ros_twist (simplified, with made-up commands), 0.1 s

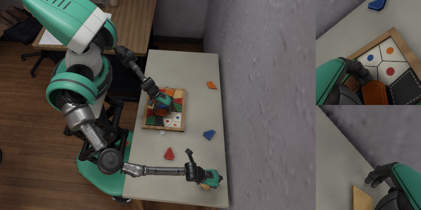R 616 -355 32, 0 0 -100, 96 27 0, 70, tips 15 4 124, 24 89 126, 7 89 126, -10 40 66, -21 39 59. L 368 29 43, -13 -3 -99, -99 -10 14, 61, tips 16 -5 124, 24 -81 126, 7 -82 126, -10 -42 58, -22 -41 52. Base. Camera 422 -808 1196, -6 60 -79, 100 9 0

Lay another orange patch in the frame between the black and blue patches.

right_twist: {linear: {x: 0.000, y: 0.000, z: 0.000}, angular: {x: 0.00, y: 0.00, z: 0.00}}
right_gripper: {position: 0.070}
right_thumb: {thumb_x: 0.000, thumb_y: 0.000, thumb_z: 0.000}
right_index: {index_x: 0.000, index_y: 0.000, index_z: 0.000}
right_middle: {middle_x: 0.000, middle_y: 0.000, middle_z: 0.000}
right_ring: {ring_x: 0.000, ring_y: 0.000, ring_z: 0.000}
right_little: {little_x: 0.000, little_y: 0.000, little_z: 0.000}
left_twist: {linear: {x: -0.004, y: -0.005, z: 0.002}, angular: {x: 0.05, y: 0.01, z: 0.00}}
left_gripper: {position: 0.046}
left_thumb: {thumb_x: 0.000, thumb_y: 0.000, thumb_z: 0.000}
left_index: {index_x: 0.000, index_y: 0.000, index_z: 0.000}
left_middle: {middle_x: 0.000, middle_y: 0.000, middle_z: 0.000}
left_ring: {ring_x: 0.000, ring_y: 0.000, ring_z: 0.000}
left_little: {little_x: 0.000, little_y: 0.000, little_z: 0.000}
cmd_vel: {linear: {x: 0.000, y: 0.000}, angular: {z: 0.00}}
